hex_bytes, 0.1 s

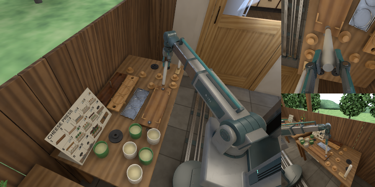R 191 722 989, 0 100 0, -100 0 2, 25. Base. Camera 1030, -1 73 68, 100 1 0

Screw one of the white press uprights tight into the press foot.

7FC7FD853800800800FFF800800800
